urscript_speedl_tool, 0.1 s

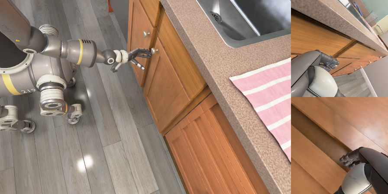R 97 738 533, 92 20 -32, 29 17 94, 81, tips 13 -10 103, 18 89 104, 3 90 105, -11 90 102, -24 88 86. L -70 446 710, -4 14 -99, -95 -32 -1, 81, tips 13 10 103, 18 -89 104, 3 -89 105, -11 -90 102, -24 -88 86. Camera 1299, 11 91 41, 99 -12 0

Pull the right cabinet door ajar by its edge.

speedl(in_tool([-0.009, 0.019, 0.040, 0.00, 0.00, 0.00]), a=5) # right
rq_move(0) # right
set_thumb([0.000, 0.000, 0.000]) # right
set_index([0.000, 0.000, 0.000]) # right
set_middle([0.000, 0.000, 0.000]) # right
set_ring([0.000, 0.000, 0.000]) # right
set_little([0.000, 0.000, 0.000]) # right
speedl(in_tool([0.000, 0.000, 0.000, 0.00, 0.00, 0.00]), a=5) # left
rq_move(0) # left
set_thumb([0.000, 0.000, 0.000]) # left
set_index([0.000, 0.000, 0.000]) # left
set_middle([0.000, 0.000, 0.000]) # left
set_ring([0.000, 0.000, 0.000]) # left
set_little([0.000, 0.000, 0.000]) # left
